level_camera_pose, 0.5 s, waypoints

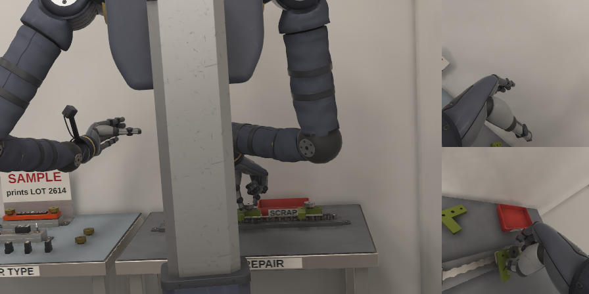R 41 464 1839, 0 100 0, 74 0 67, 19, tips 15 23 124, 15 71 125, 6 44 74, -10 40 66, -21 39 59. L -253 250 1864, 89 -6 45, 45 11 -88, 96, tips 15 12 123, 21 -106 124, 4 -106 125, -13 -107 122, -28 -104 102. Camera 527, -1 17 99, 100 6 0
R510616710500600500574500567019t500500500i500500500m500500500r500500500l500500500 L437562716589494545545511412096t500500500i500500500m500500500r500500500l500500500

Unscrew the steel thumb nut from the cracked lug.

R510616710500600500574500567013t500502501i500493500m501500499l501499500
